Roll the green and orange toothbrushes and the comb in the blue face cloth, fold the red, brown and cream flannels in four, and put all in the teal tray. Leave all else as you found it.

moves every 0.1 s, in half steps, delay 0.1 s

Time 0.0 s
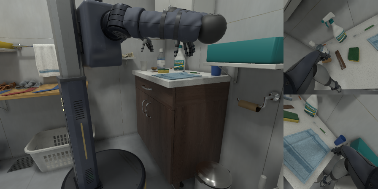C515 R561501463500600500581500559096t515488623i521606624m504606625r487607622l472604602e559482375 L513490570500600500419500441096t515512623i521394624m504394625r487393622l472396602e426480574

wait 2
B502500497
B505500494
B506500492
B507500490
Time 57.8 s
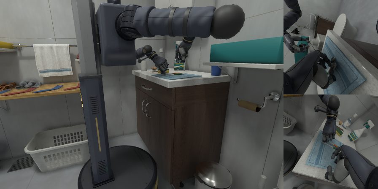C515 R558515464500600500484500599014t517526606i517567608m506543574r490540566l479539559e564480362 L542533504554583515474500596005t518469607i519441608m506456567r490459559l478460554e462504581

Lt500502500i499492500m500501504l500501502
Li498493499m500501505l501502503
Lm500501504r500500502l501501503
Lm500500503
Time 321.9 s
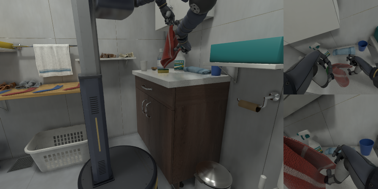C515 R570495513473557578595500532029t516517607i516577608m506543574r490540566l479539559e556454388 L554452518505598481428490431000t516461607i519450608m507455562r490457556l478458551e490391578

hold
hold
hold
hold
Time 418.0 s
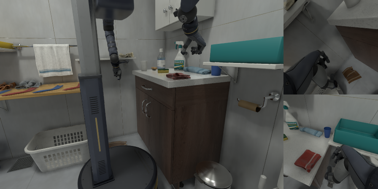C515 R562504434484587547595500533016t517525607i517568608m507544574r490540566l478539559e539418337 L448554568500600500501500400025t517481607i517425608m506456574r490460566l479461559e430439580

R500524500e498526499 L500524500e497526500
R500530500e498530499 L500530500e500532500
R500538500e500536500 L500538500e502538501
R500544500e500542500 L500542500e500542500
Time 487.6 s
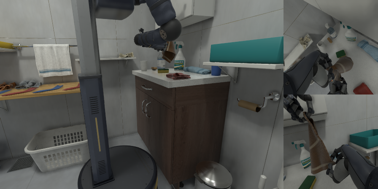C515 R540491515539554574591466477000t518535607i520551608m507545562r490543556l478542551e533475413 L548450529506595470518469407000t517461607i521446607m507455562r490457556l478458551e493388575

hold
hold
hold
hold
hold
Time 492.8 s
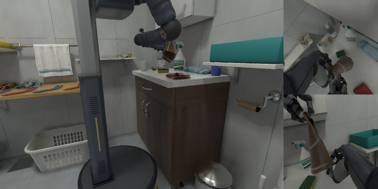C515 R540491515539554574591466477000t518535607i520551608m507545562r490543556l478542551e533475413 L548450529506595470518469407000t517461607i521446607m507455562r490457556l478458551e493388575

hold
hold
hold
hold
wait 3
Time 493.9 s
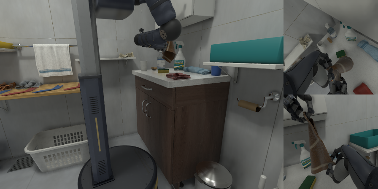C515 R540491515539554574591466477000t518535607i520551608m507545562r490543556l478542551e533475413 L548450529506595470518469407000t517461607i521446607m507455562r490457556l478458551e493388575

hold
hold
R500500497 L497500500
R499500494497498500500e510496497 L494504501500500503500
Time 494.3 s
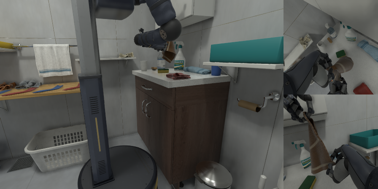C515 R540491515539554574591466477000t518535607i520551608m507545562r490543556l478542551e533475413 L547450529506595470518469407000t517461607i521446607m507455562r490457556l478458551e493388576

R497502488492496501500 L492508501499502504500
R496504485488496503500 L489510502498502506500
R494504481485494504500 L486512502498502506500
R495504479484494506500 L483516503497504508500
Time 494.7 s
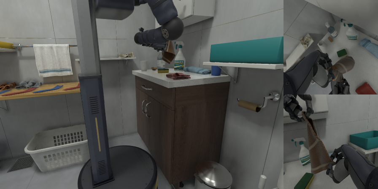C515 R539492511535561571593466483000t518535607i520551608m507545562r490543556l478542551e535474410 L545452530502595469518469407000t517461607i521446607m507455562r490457556l478458551e493389576

R496504478484494506500 L482516502499504509500
R496500478484494506500 L483516503499502509500
R496498478482494504500 L483516503499502509500
R496498478482494504500 L482516504497504508500
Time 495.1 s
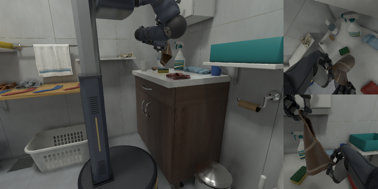C515 R538493506529572563595469492000t518535607i520551608m507545562r490543556l478542551e537473407 L540456530494594467517469407000t517461607i521446607m507455562r490457556l478458551e492391577

R499496477484494506500e518488488 L482516504498504506500
R499494477484494506500 L482514504500502507500
R498492479484492506500t501511494 L483514503499504509500
R498490479483494503500 L482516502497504508500
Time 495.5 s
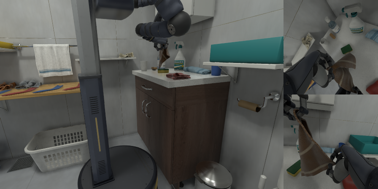C515 R538492501523580556596472500000t518535607i520551608m507545562r490543556l478542551e540471404 L537459531488593466517468407000t517461607i521446607m507455562r490457556l478458551e491393578

R500488480483494503500 L482516502497504508500
R500488480484494506500 L482516504499502509500
R500486483484494506500 L482516504499502509500
R499484484482494504500 L483516503497504508500
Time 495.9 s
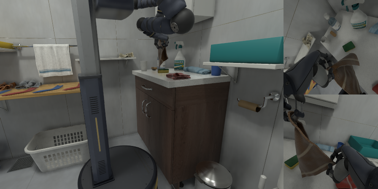C515 R537489496518588545597476509000t518535607i520550608m507545562r490543556l478542551e543469403 L532463532481592465516467407000t517461607i521446607m507455562r490457556l478458551e489395579

R498484486482494504500 L483516503498504506500
R499482487484494506500 L483516503500504507500
R498482489484494506500e518486513 L482516504499504509500
R498482489482494504500 L482516504499502509500
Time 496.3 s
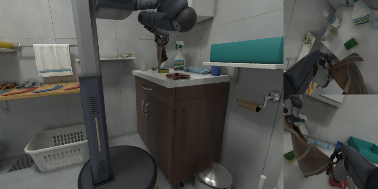C515 R537486493513593534597481516000t518535607i520550608m507545562r490543556l478542551e546467405 L528467532475590464516467407000t517461607i521446607m507455562r490457556l478458551e488397580

R497482493482494504500 L483516503499502509500
R495482496484492506500 L483516503497504508500
R495482496484492506500 L482516504497504508500
R495482496484494506500 L482514504500502507500
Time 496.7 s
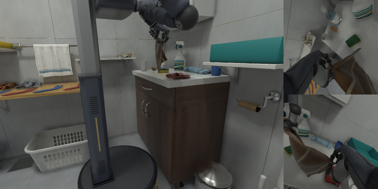C515 R536482491508597522596487524000t518535607i520550608m507545562r490543556l478542551e548465409 L524470533468587463516467407000t517461607i521446607m507455562r490457556l478458551e487399581

R494484501485496504500e475520521 L484514501500502507500
R493486507488494503500e412566516 L487512501498502506500
R493488503488494503500e353590515 L486512502498502506500
R494490498486496502500e351572526 L483512503498504506500
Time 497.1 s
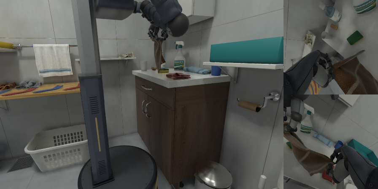C515 R535479491503599513596493529000t518535607i520550608m507545562r490543556l478542551e531476413 L521473533464586463516466407000t517461607i521446607m507455562r490457556l478458551e487401581

R493490500484496501500e369544539 L483514503498504506500
R493490503486496502500e391524545 L485514504498502506500
R496494502486498502500e414512541 L488512503498502506500
R499496502490498500500e447504529 L492508501499502504500
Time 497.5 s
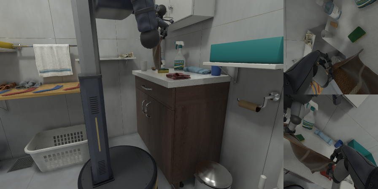C515 R533477491500600501595499532000t518535607i520550607m507545562r490543556l478542551e507483422 L517476534459583463515466407000t517461607i521446607m507455562r490457556l478458551e486402581

R499496502496498499500 L496504499t502490494
L498502499
hold
hold
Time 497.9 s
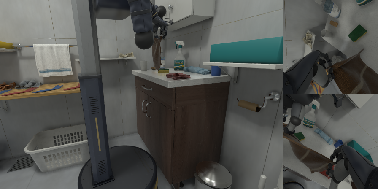C515 R533477491501600500595499533000t518535607i520550607m507545562r490543556l478542551e504482424 L517476534459583463515466407000t517461607i521446607m507455562r490457556l478458551e486403581

hold
hold
hold
hold
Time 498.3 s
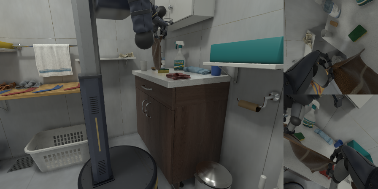C515 R533477491501600500595499533000t518535607i520550607m507545562r490543556l478542551e504482424 L517476534459583463515466407000t517461607i521446607m507455562r490457556l478458551e486403581

hold
hold
hold
hold
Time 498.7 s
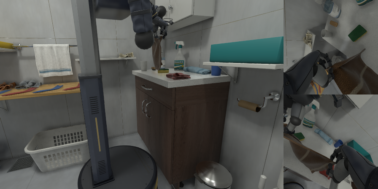C515 R533477491501600500595499533000t518535607i520550607m507545562r490543556l478542551e504482424 L517476534459583463515466407000t517461607i521446607m507455562r490457556l478458551e486403581

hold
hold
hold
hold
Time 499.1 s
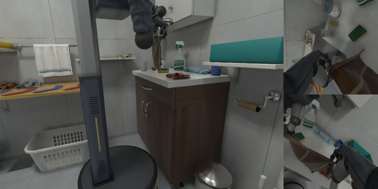C515 R533477491501600500595499533000t518535607i520550607m507545562r490543556l478542551e504482424 L517476534459583463515466407000t517461607i521446607m507455562r490457556l478458551e486403581

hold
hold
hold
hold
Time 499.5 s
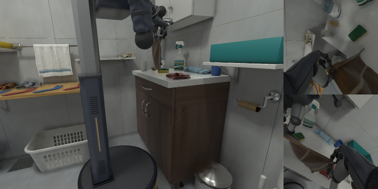C515 R533477491501600500595499533000t518535607i520550607m507545562r490543556l478542551e504482424 L517476534459583463515466407000t517461607i521446607m507455562r490457556l478458551e486403581

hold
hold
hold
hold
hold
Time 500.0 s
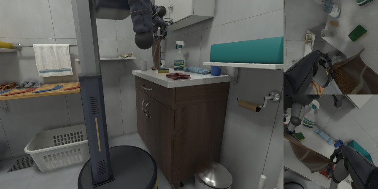C515 R533477491501600500595499533000t518535607i520550607m507545562r490543556l478542551e504482424 L517476534459583463515466407000t517461607i521446607m507455562r490457556l478458551e486403581

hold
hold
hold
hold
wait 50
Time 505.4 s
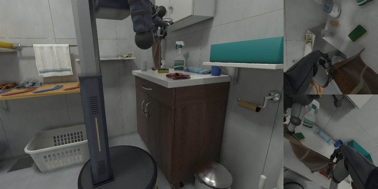C515 R533477491501600500595499533000t518535607i520550607m507545562r490543556l478542551e504482424 L517476534459583463515466407000t517461607i521446607m507455562r490457556l478458551e486403581

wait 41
L500500500500498503500
L500500500500496503500
Re500500500 L500500500502492504500e509490494
L501498498505486506500
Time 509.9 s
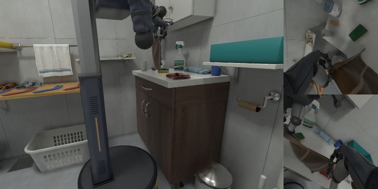C515 R533477491501600500595499533000t518535607i520550607m507545562r490543556l478542551e504482424 L517476534458583462519467408000t517461607i521446607m507455562r490457556l478458551e487402581

L500498497507482507500e517482490
L498500499506480509500
L500500500506480509500
R498500499 L500500500506480509500
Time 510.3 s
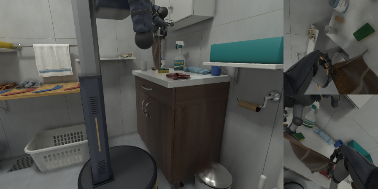C515 R533477491501600500595499533000t518535607i520550607m507545562r490543556l478542551e504482424 L517476534459582460532472410000t517461607i521447607m507455562r490457556l478458551e490400579

L500498500507480510500e514488491
Re492502504 L501500498507480510500e519478487
L501500498506480509500
L498500499505480511500
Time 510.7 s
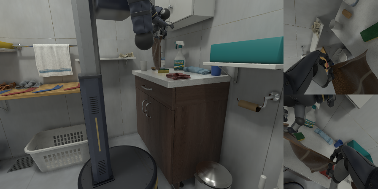C515 R533477491501600500595499533000t518535607i520550607m507545562r490543556l478542551e503483424 L517476534459581458548480414000t516461607i521447607m507455562r490457556l478458551e493398577

L497502500505480511500
L499500502503480510500
L500500500502480511500
L498502499502480511500
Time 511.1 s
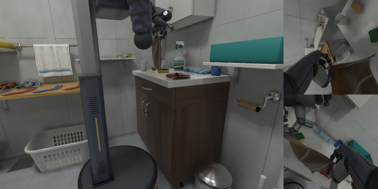C515 R533477491501600500595499533000t518535607i520550607m507545562r490543556l478542551e503483424 L517476534460579454562487423000t516461607i521447607m507455562r490457556l478458551e494400577

L498502499502480511500
L497502500502480511500e505494496
L497502500500478510500e506484495
L500500500501480508500
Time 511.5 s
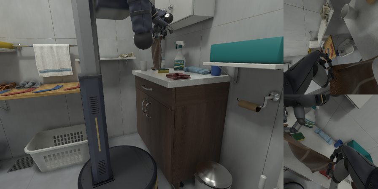C515 R533477491501600500595499533000t518535607i520550607m507545562r490543556l478542551e503482424 L516476533460576449574493433000t516461606i521447607m507455562r490457556l478458551e495399576

L500500500503482510500
L500500500501484508500
L499500502501488506500
L497500500500494503500
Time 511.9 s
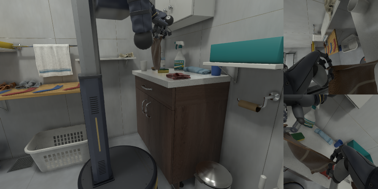C515 R533477491501600500595499533000t517535607i520550607m507545562r490543556l478542551e503483424 L516476533463574444583499444000t516461606i521447607m507455562r490457556l478458551e495400576

hold
hold
hold
hold
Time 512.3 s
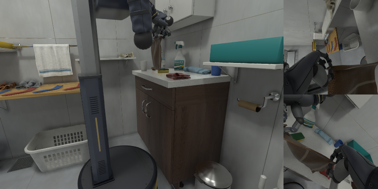C515 R533477491501600500595499533000t517535607i520550607m507545562r490543556l478542551e503483424 L516476533463574444583500445000t516461606i521447607m507455562r490457556l478458551e495400576

hold
hold
L500500500
hold
